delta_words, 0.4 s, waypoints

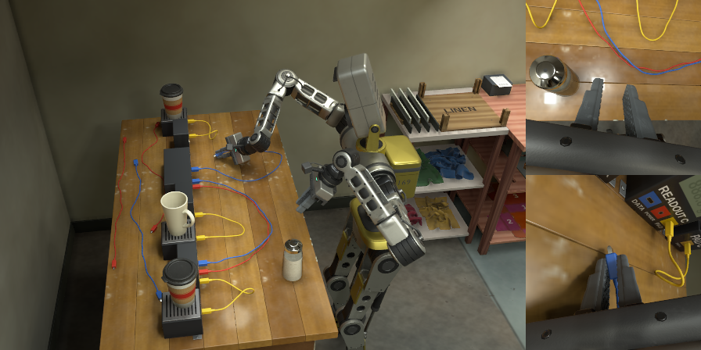R -165 1289 1787, -74 54 40, -33 -81 48, 10. L 115 1110 1279, -57 82 2, 3 0 100, 24. Base. Camera 2411, 0 61 79, 100 0 0

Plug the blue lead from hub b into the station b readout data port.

R right 0 tipaway 0 open 10 L right 0
